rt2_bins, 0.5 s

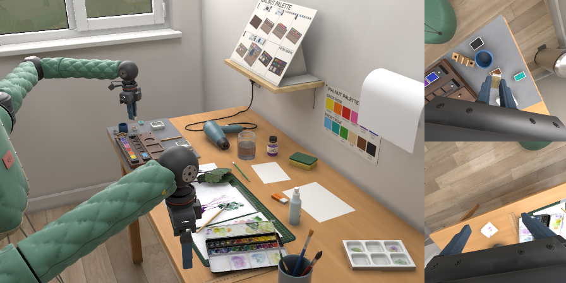R 608 -607 191, 0 0 -100, 0 100 0, 110. L 580 511 82, 0 0 -100, 58 81 0, 18. Base. Camera 484 -1449 857, 21 88 -43, 97 -24 -2

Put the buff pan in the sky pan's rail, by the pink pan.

0 128 128 128 128 128 128 0 128 46 128 128 128 59 255 128 128 128
